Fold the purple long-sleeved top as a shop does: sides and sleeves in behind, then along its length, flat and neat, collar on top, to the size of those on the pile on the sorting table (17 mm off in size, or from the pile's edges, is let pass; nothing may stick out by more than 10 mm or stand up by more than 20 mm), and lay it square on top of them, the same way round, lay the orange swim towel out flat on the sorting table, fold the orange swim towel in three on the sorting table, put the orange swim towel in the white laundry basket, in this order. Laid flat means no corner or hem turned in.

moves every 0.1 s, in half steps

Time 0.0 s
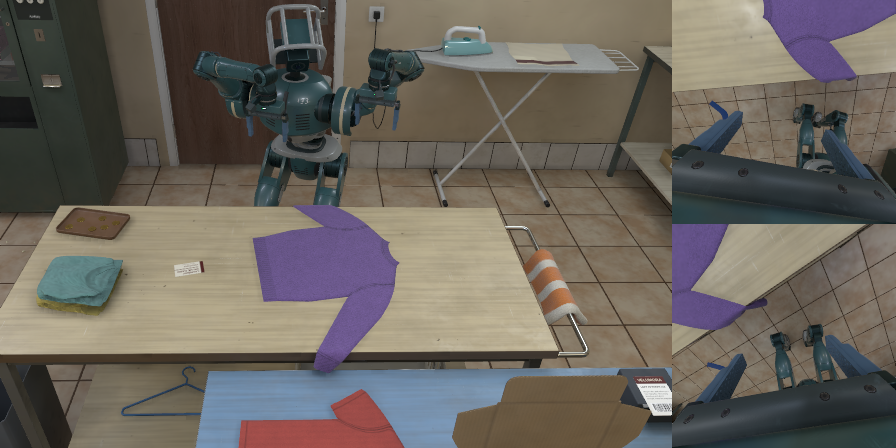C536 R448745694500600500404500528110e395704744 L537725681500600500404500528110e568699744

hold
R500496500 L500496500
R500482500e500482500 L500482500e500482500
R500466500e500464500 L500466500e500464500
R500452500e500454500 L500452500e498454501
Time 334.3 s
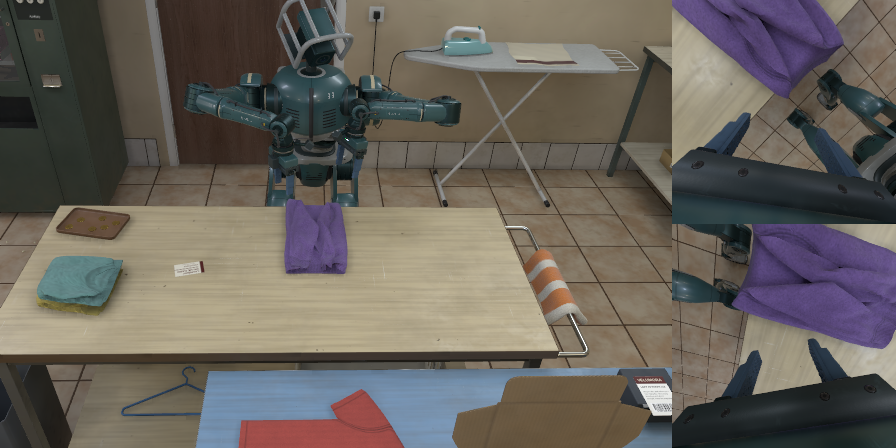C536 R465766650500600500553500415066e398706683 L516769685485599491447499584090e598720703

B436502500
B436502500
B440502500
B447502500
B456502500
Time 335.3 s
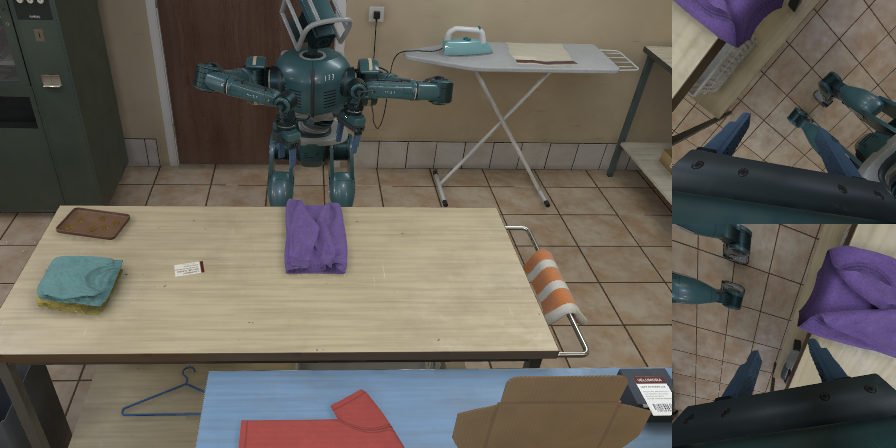C536 R464766691500600500553500415066e397706724 L516769725485599491447500585090e597720744

hold
hold
hold
R503504501497504497540 L497506493496506500520
R503508503492510493540 L493512485490512498500
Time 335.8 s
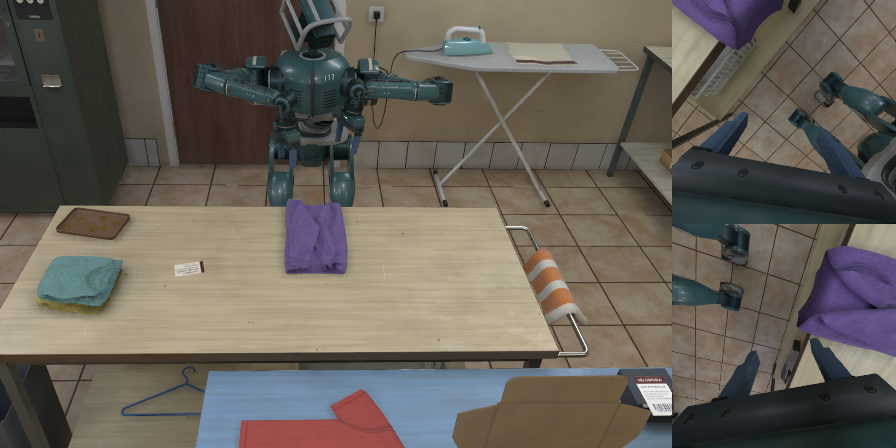C536 R465767691501600498551498414075e397706724 L515769724485598489449502586100e597720743

R503514503486516489539 L489520481485518496500
R503520503482520484500 L487526475482522495500
R506522504479522483500 L487528471480524496500
R506522504479522483500 L487528471479524496500
R508522503481522482500 L488528473478524495500
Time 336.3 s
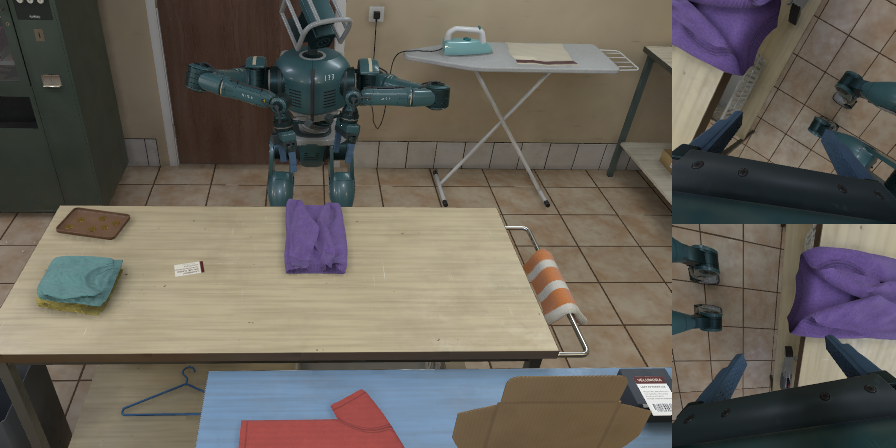C536 R466771692512598482535479409110e390707727 L512776718486596477466517592110e595723740

R505522502481520482500 L488526473478524495500
R505524502482520484500 L487526475479526496500
R505524502482522484500e485504507 L487526477480526496500
R506526504481522482500 L489526476480524496500
R504524505479520483500 L489526476478522495500
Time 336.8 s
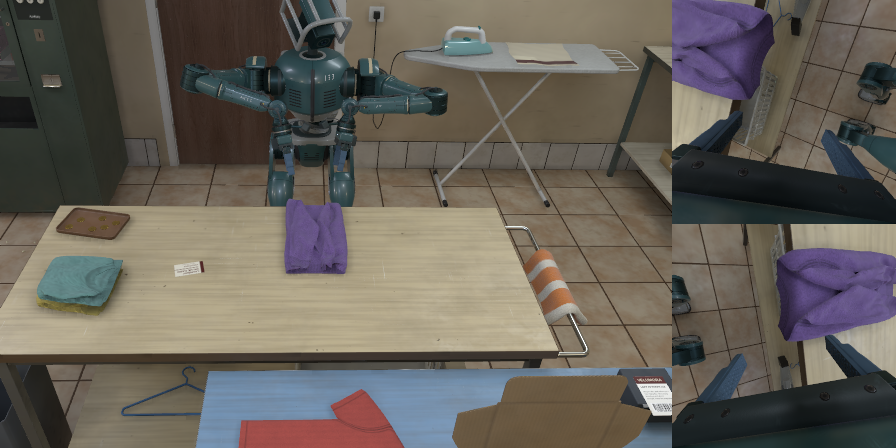C536 R468778693521590462512459409110e385709729 L509783712483591463488535593110e593727737

R503526503477514488500 L492524477474516496500
R503526503473508493500 L492524477471508498500
R504528505470502496500 L495524478466504498500
R503528503469500499500 L493522479466502498500
R505528502469500499500 L493520479467500500500e484526485
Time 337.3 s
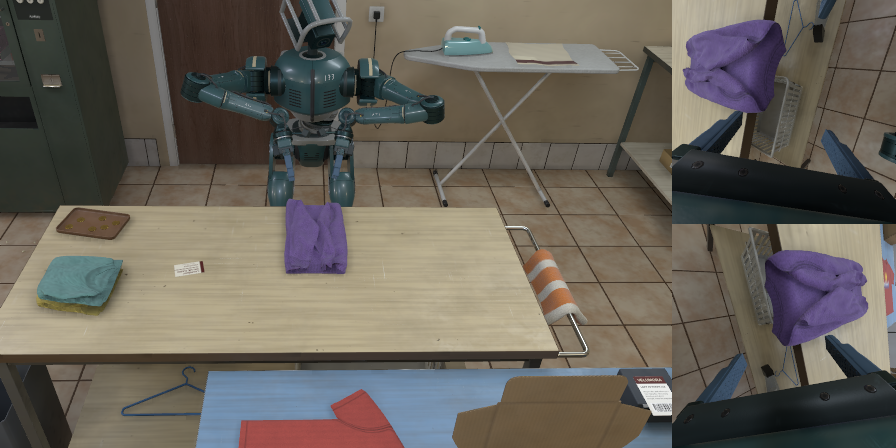C536 R469786694523575438503436424110e386716726 L507789705482577439497562579110e591734735

R505530502468500497500 L495520478467498500500
R503528503468500497500e523544479 L494518481464500499500
R503526503469500499500 L494518483464500499500
R506524499467500500500 L495516485466500498500
R505522498466500498500 L497516484467500500500
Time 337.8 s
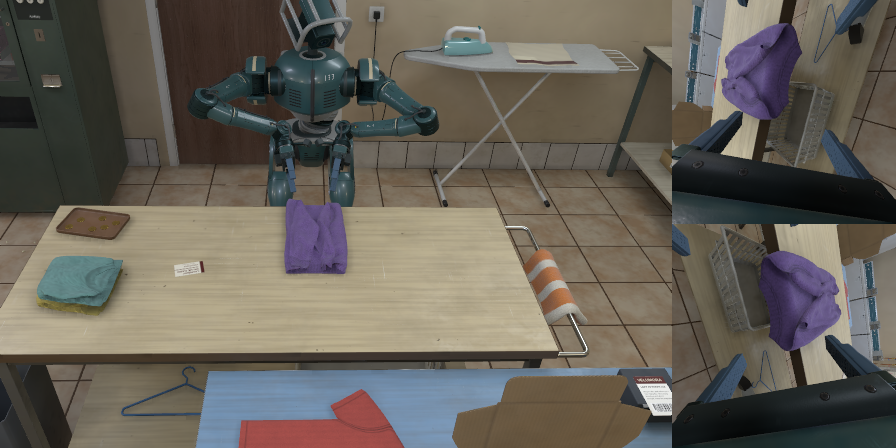C536 R470792695524556421503418443110e392728721 L505794701483558420498581559110e586743732

R504520498468500497500 L496514482467500500500
R504518500468500497500 L495514485466500498500
R505516498467500500500e518572496 L493512485466500498500
R505516498467500500500e506580504 L496512486464500499500
R504516498468500497500e504576509 L497510488465500500500
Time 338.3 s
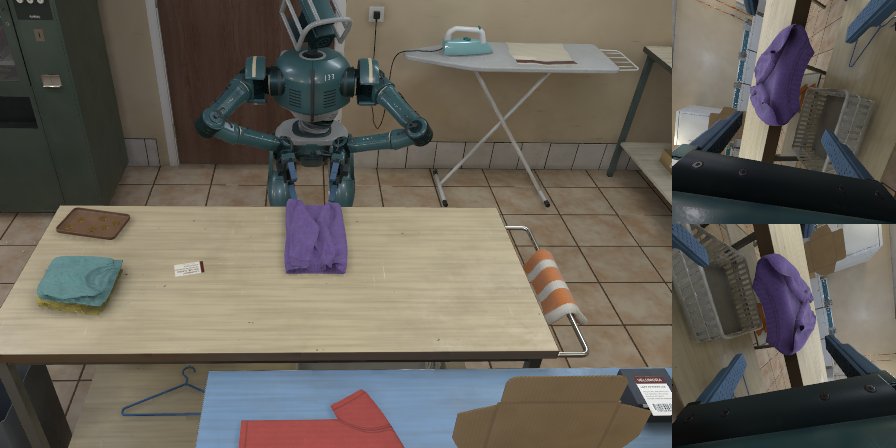C536 R471797694524530408502405469110e397745719 L504798697483531406499595531110e581754731

R504514500468500497500e509568509 L496510491467500500500e483540501
R504510500473500499500e507556510 L496508491473500499500e490538507
R503508501482500499500e504540509 L498506495481500497500e496532511
R502504499491500500500 L499502498489500500500
hold
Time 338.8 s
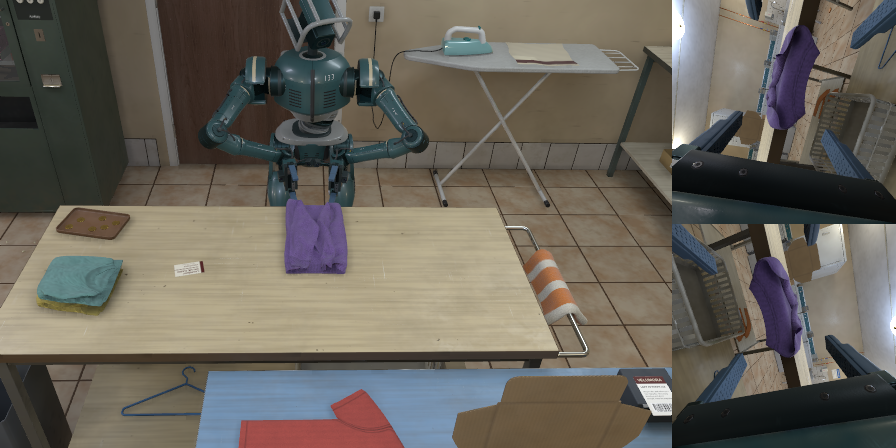C536 R472800694525511404500401489110e398757721 L504800696483510402499599510110e579762732

L499500498500500500500
hold
hold
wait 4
R500498500
hold
